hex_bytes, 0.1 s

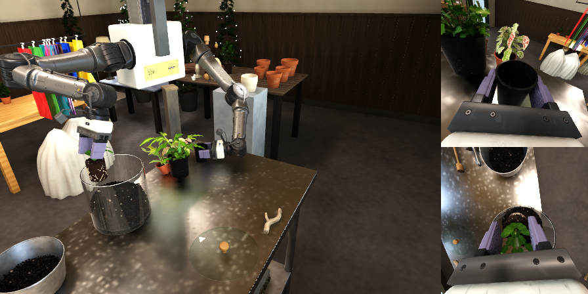R -402 419 777, -23 91 -35, -84 0 55, 49. L -101 659 1217, -99 9 5, 5 0 100, 60. Base. Camera 711, -1 47 88, 100 2 0

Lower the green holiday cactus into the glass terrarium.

7948008F280080080081080080080080080080061F800800800
